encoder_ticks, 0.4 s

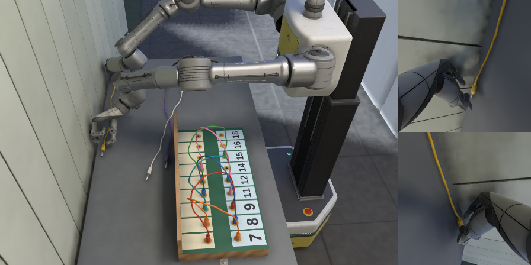R joints 92 28 -124 50 -119 56 -126, 825 -308 17, 2 -71 -71, 100 -1 5, 11, tips 17 31 122, 18 70 124, 7 47 80, -11 43 71. L joints 92 23 -113 51 -126 59 -132, 837 186 32, 16 69 -71, -98 17 -5, 11, tips 17 -31 122, 18 -70 124, 7 -47 80, -11 -43 71. Torso joints 643. Base. Camera 536 1173 1056, -5 -71 -71, -100 7 0
3095,2372,635,2622,696,2688,609,11,17,31,122,18,70,124,7,47,80,-11,43,71,3098,2306,757,2627,614,2721,550,11,17,-31,122,18,-70,124,7,-47,80,-11,-43,71,643,0,0,2048

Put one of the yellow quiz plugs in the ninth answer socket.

3081,2363,634,2606,691,2681,613,11,16,32,122,18,70,124,7,47,80,-11,43,71,3069,2284,752,2593,599,2701,557,11,16,-31,122,18,-70,124,7,-47,80,-11,-43,71,643,0,0,2048
